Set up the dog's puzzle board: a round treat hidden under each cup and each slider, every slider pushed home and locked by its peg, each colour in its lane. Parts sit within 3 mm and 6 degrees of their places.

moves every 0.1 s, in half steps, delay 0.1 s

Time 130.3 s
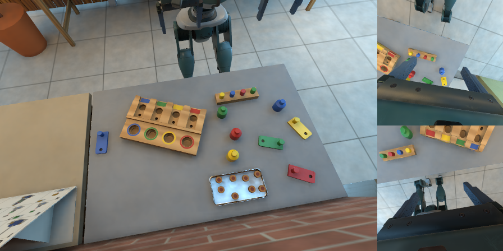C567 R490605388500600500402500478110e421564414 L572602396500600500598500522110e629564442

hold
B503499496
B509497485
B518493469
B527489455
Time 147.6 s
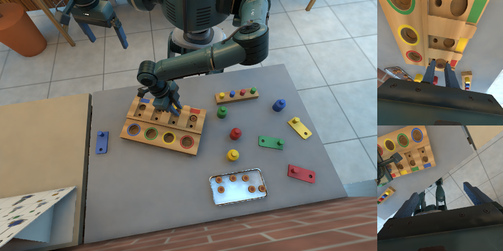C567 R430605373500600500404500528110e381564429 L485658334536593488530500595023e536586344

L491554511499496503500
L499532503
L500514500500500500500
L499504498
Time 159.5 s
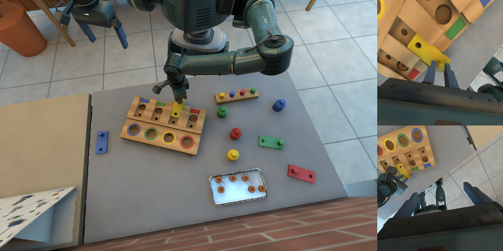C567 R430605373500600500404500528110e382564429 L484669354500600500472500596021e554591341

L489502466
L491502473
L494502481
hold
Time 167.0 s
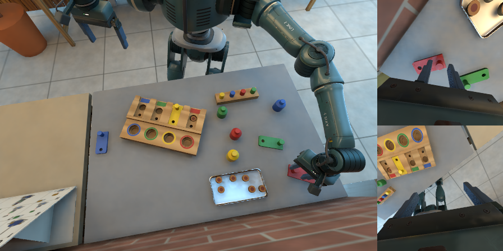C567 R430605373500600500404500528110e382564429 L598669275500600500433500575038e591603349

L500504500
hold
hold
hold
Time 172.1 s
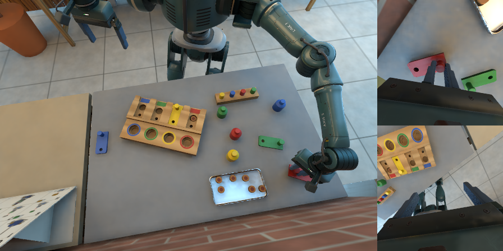C567 R430605373500600500404500528110e382564429 L600674277500600500433500574021e594606350

L464424537500518500500
L444436559500526500500
L429456572501532502500
L420474577503538501500e544482543
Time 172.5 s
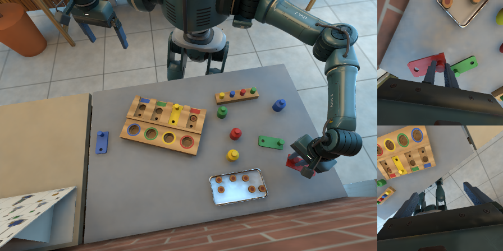C567 R430605373500600500404500528110e382564429 L591660286501600499445501583021e604597357

L418486578503538501500e532488534
L417494580502538499500e523492524
L418498582502540499500e516496518
L418498582503540501500e510498511
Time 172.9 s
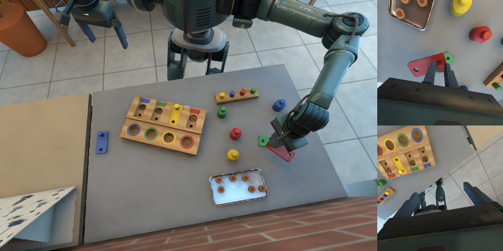C567 R430605373500600500404500528110e382564429 L576657299501600499466501594021e612594365

L417498580503538501500e504496505
L417498580501538502500
L417500580501540502500
L417498580502540499500
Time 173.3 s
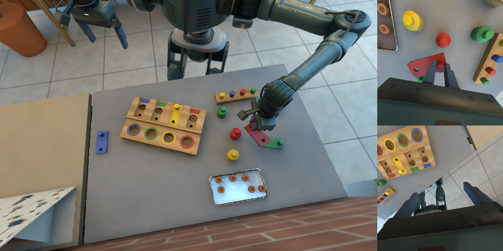C567 R430605373500600500404500528110e382564429 L556657318500600499498501600021e613593367

L417498580502540499500
L417498580502538499500
L417500580503538501500e462484466
L419500579503538501500e454482463
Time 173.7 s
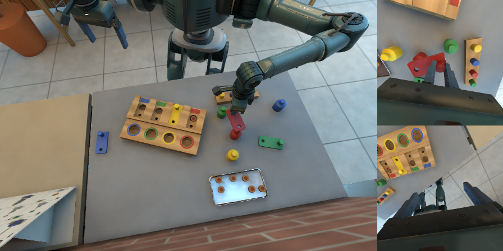C567 R430605373500600500404500528110e382564429 L539656335501600500526500597021e609592362

L419500579501538502500e443480460
L419502579500540500500
L418506578500540500500
L423516574503536501500
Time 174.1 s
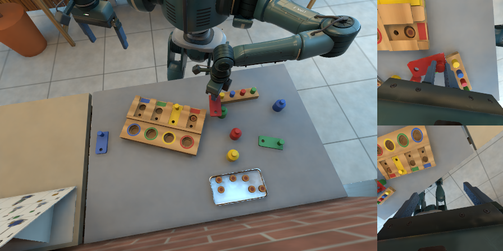C567 R430605373500600500404500528110e382564429 L521657351501600500553500585021e597588354

L431526567503532501500
L451534548501524502500
L473534526501512502500e457510485
L489526510501504502500
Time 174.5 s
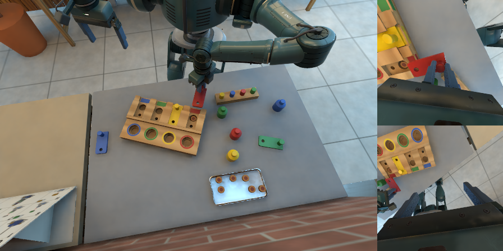C567 R430605373500600500404500528110e382564429 L508662363500600500569500573021e580589345

L496512501
L500504500
hold
hold
hold
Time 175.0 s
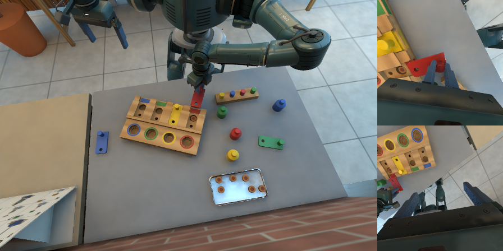C567 R430605373500600500404500528110e382564429 L508665364500600500569500572021e577590344

hold
L500512500499500498500
L502522499
L500522494
L498514486
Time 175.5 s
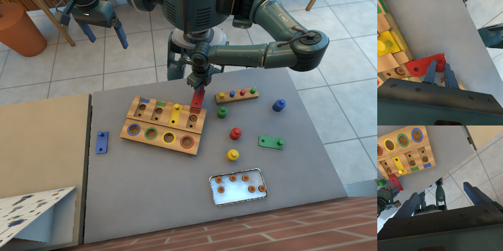C567 R430605373500600500404500528110e382564429 L508667364501600500569499572021e576591344

L496508480
L493504479
L492500477
L494500475
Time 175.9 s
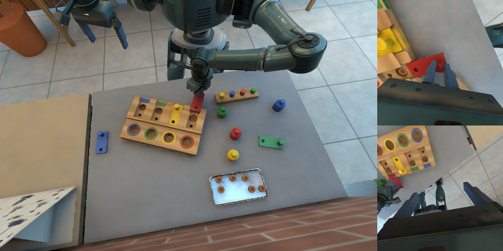C567 R430605373500600500404500528110e382564429 L507670360501600500569500572021e576593344

L492502471
L491502467
L489502461
L488502458
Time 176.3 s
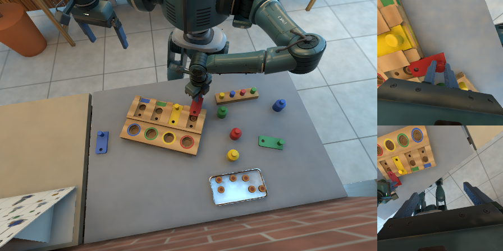C567 R430605373500600500404500528110e382564429 L505670354501600500569500572021e576593343

L487502456498500501500
L487502456
L489502459
L491502465e487494498
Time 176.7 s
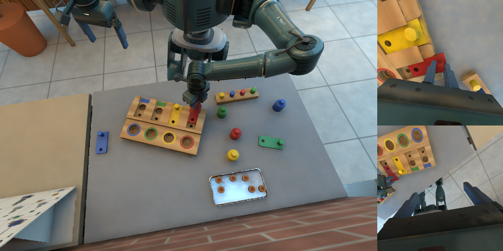C567 R430605373500600500404500528110e382564429 L503670345500600500569500572021e575594343

L491502473e491492499
L494502481e491498499
L496502489e497506499
Le502506499
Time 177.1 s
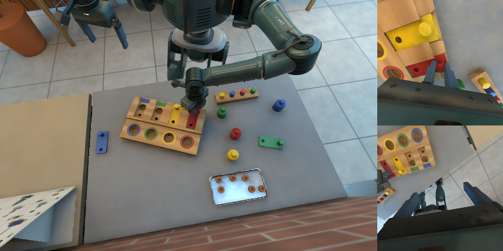C567 R430605373500600500404500528110e382564429 L502670340501600500569500572021e573593343

hold
hold
L500500500500500500500
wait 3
L499500498500500500511
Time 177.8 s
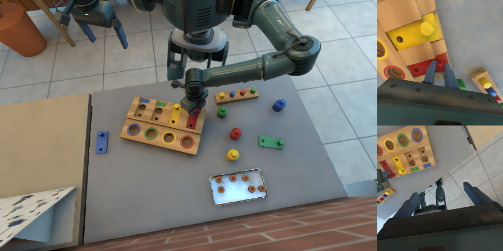C567 R430605373500600500404500528110e382564429 L502670339501600500569500572021e573594343

L497500499
L497502499498500501500
hold
hold
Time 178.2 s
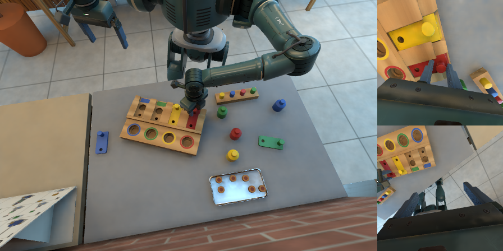C567 R430605373500600500404500528110e382564429 L501670339501600499569500572032e573594343

hold
L501476502
L503452501
L508438506500502500500
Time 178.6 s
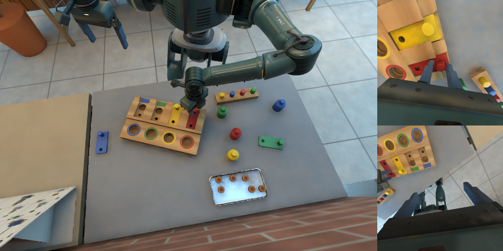C567 R430605373500600500404500528110e382564429 L502667339501600499569500572032e573593343

L520444515503504501500
L549466532506510504500
L576492551508518506506
L589510559509522508500e599510543
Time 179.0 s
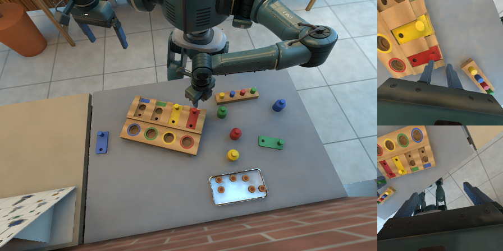C567 R430605373500600500404500528110e382564429 L509657344499600502573500568032e581589346

L590518561509522508500
L587522560511520507500
L580524558510518505500
L563524544508514504500
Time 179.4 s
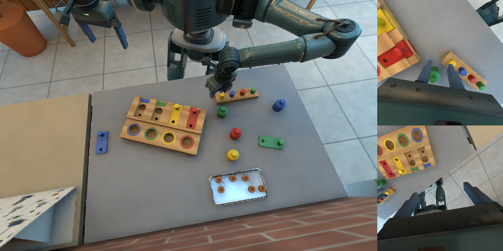C567 R430605373500600500404500528110e382564429 L527661357493599509583501556038e602592356

L539522529505510503500
L519516513
L508510504
hold
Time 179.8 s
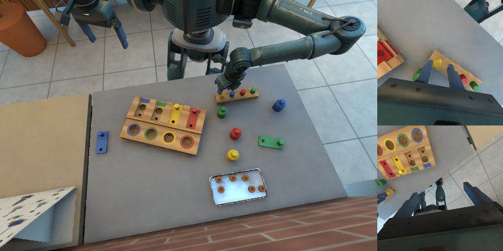C567 R430605373500600500404500528110e382564429 L535665362492599512586500551038e612597365

L500502500
hold
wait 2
L494514496
L489528491
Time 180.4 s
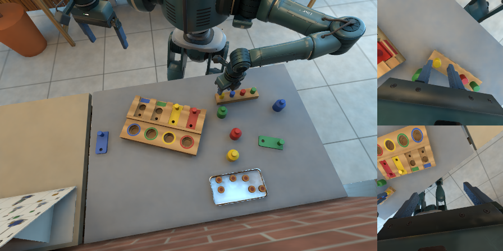C567 R430605373500600500404500528110e382564429 L535666362493599512586500551038e612597365

L491534492
L495528497500500500476
L500518500
L500508500
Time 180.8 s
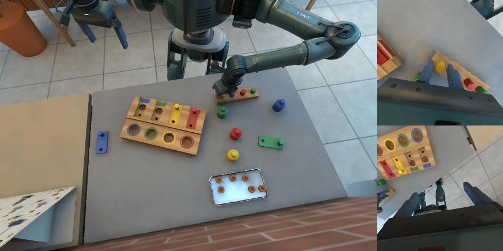C567 R430605373500600500404500528110e382564429 L533672361493599512586500551030e609599362

hold
hold
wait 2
L500488500
L500472500
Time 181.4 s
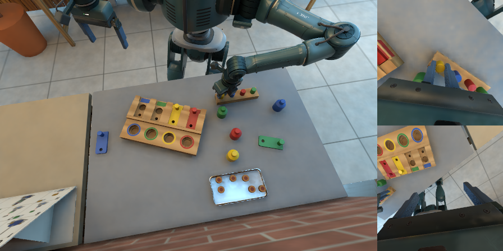C567 R430605373500600500404500528110e382564429 L533672361493599512586500551022e609599362

L500464500
L495462497e500478500
L474454485
L453448471
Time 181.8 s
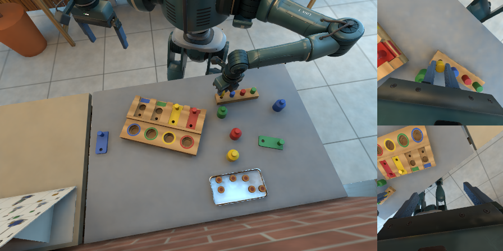C567 R430605373500600500404500528110e382564429 L532664360493599512586500551022e610597363

L429454458
L414466450
L407474447
L404480445e403480454
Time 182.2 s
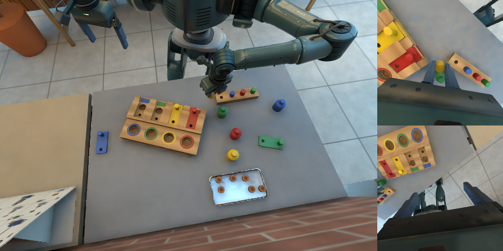C567 R430605373500600500404500528110e382564429 L517655351493599512586500551022e597591353

L406486445
L404488445
L405494447
L406502445
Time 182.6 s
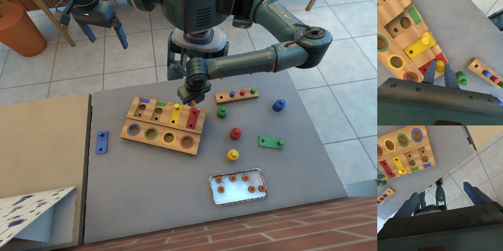C567 R430605373500600500404500528110e382564429 L497652340493599513586499551022e577588344

L413520447
L422534454
L450544470
L476542485
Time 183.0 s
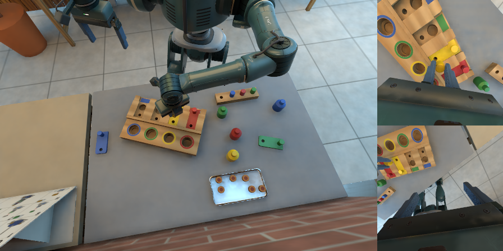C567 R430605373500600500404500528110e382564429 L479657330493599513586499551022e557592341

L494530494
L499514498
L502506499
hold
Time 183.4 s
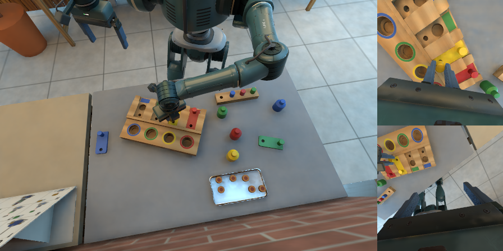C567 R430605373500600500404500528110e382564429 L477662328493599512586500551022e553595340

hold
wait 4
L502502499
L504504501
L506508500
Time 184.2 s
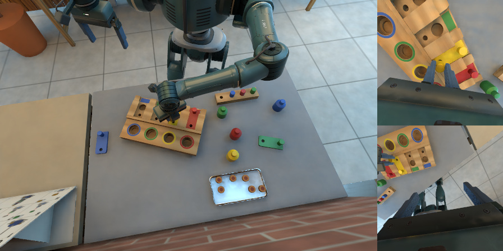C567 R430605373500600500404500528110e382564429 L478662328493599512586500551022e553596340

L503510501
L500512500
L500512500
L500512500
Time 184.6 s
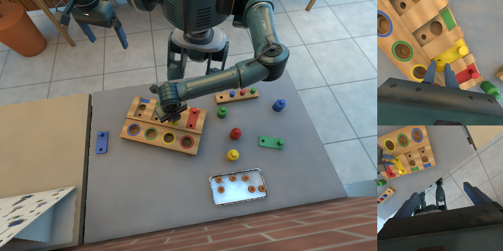C567 R430605373500600500404500528110e382564429 L479664328493599512586500551022e554597340

L500512500
L500510500
L500510500
L500512500
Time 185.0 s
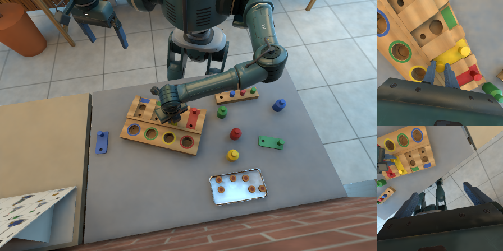C567 R430605373500600500404500528110e382564429 L479667328493599512586500551022e554598340

L500512500e494496500
L500510500e498496501
hold
hold
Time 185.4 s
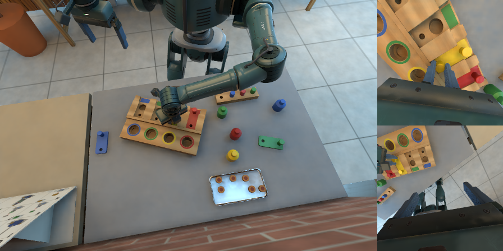C567 R430605373500600500404500528110e382564429 L479669328493599512586500551022e553598340

hold
L500502500500500500510
hold
hold
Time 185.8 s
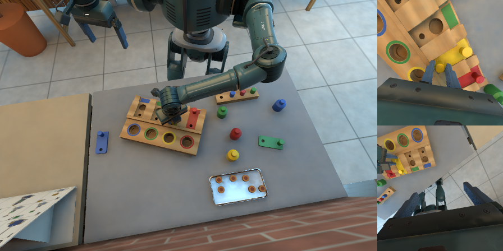C567 R430605373500600500404500528110e382564429 L479669328493599512586500551031e553598340

hold
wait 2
L500476500
L500454500
L500442500
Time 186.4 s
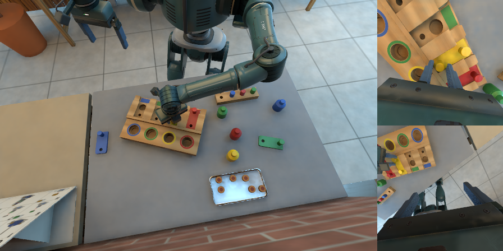C567 R430605373500600500404500528110e382564429 L479668328493599512586500551032e553597340

L500450500
L500466500
hold
hold
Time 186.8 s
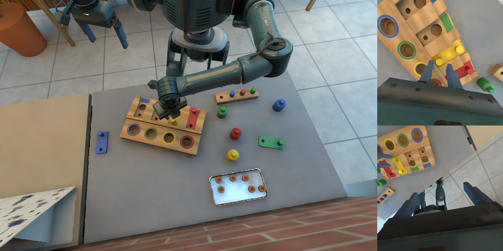C567 R430605373500600500404500528110e382564429 L478658328493599512586500551032e554592341

hold
B501498500
B503493500
B506486500
B509479499
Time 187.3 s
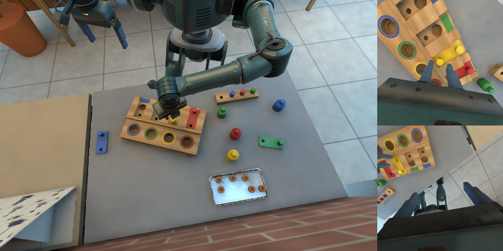C567 R429605373500600500404500528110e380564428 L478657328493599512586500551032e553592341

B512473499
B514469499
B515466499
B515466499
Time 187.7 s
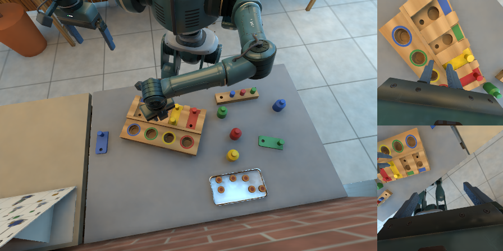C567 R417605372500600500404500528110e369564427 L466657327493599512586500551032e541592339

B514467499
B512471499
B510475500
B508482500
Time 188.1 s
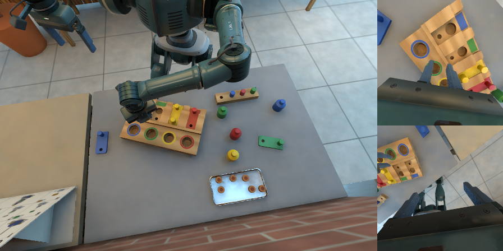C567 R402605370500600500404500528110e354564426 L450657325493599512586500551032e526592337

B506489500
hold
hold
hold
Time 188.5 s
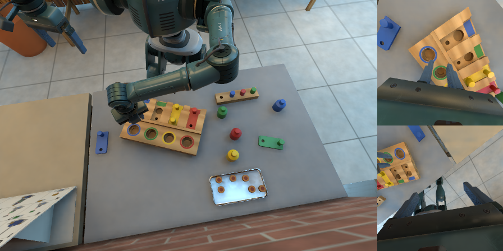C567 R396605369500600500404500528110e348564425 L444658324493599512586500551032e520592336

hold
hold
L527502485500502500500
L558506470497504499500
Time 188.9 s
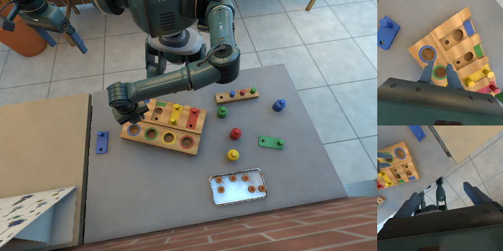C567 R396605369500600500404500528110e348564425 L445657324493599512586500551032e520592336

L583508458497506499500
L594510452497508499500
L601510448497506497500
L603510447495506497500
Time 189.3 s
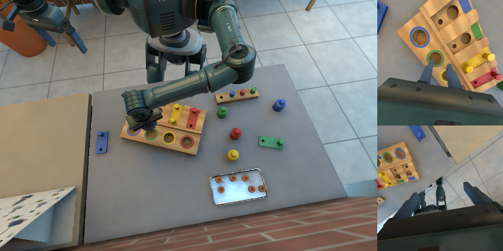C567 R396605369500600500404500528110e348564425 L460659316494599511588500547032e533594337

L601508448496508499500e566502516
L601510448497508499500e561502518
L601508448497506497500e555500520
L603510447495506497500
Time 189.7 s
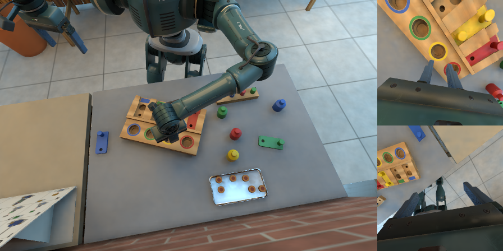C567 R396605369500600500404500528110e348564425 L482661306495600508590501543032e547594340

L600508446495508497500
L601510448497508497500
L601510448497508497500
L601510448496506499500
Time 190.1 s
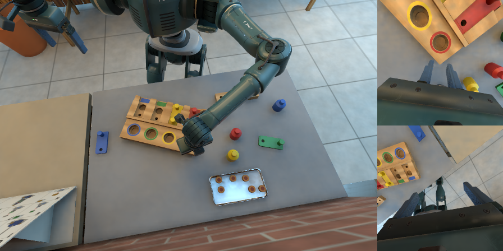C567 R396605369500600500404500528110e348564425 L503663295498600506593500538032e557596344

L602510445496506499500
L600510446495508497500
L600510446495508497500e508506506
L599514448495506497500e499506498
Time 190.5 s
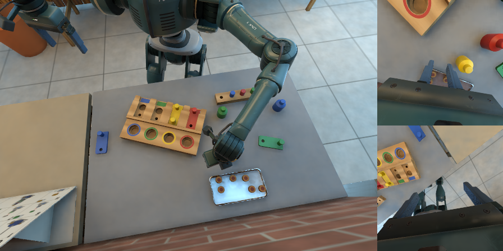C567 R396605369500600500404500528110e348564425 L525665284499600504594500533032e562599346

L597518449496506499500
L587524452496506499500
L564528464496506499500
L541528478
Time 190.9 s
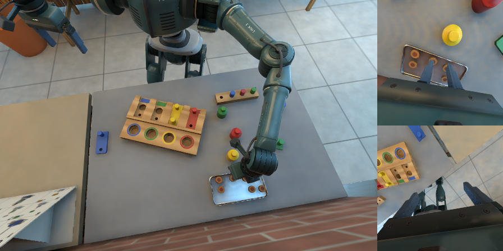C567 R396605369500600500404500528110e348564425 L546669273499600501596500528032e560602345

L517520488
L505512496499500498500
L497504499
hold
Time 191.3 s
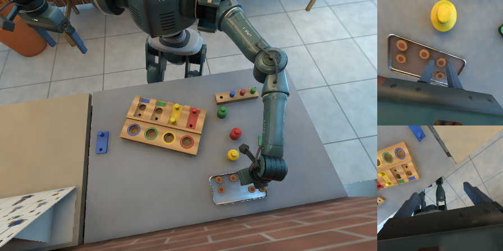C567 R396605369500600500404500528110e348564425 L551673271500600500596500527032e557605344

hold
L500502500
hold
hold
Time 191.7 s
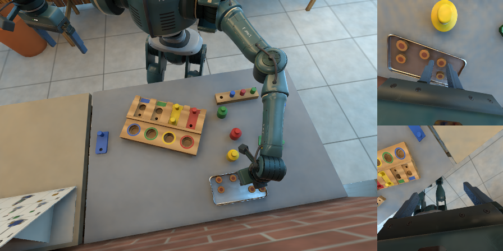C567 R396605369500600500404500528110e348564425 L551673270500600500596500527032e557605344

hold
L504512499
L508524499
L506528500
L502522499
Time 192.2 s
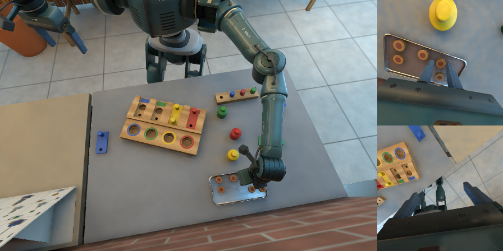C567 R396605369500600500404500528110e348564425 L552676270500600500596500527032e557606344

L500514500500498500500
L500506500500498500486
hold
L500500500500502500500
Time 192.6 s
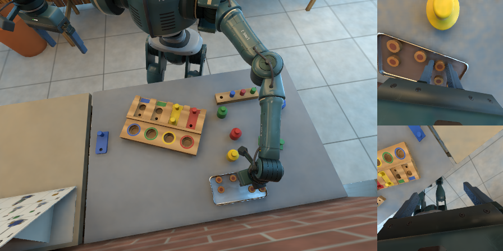C567 R396605369500600500404500528110e348564425 L552679270500600500596500528032e556608343

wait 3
L500500500500500500494
hold
hold
L500480500
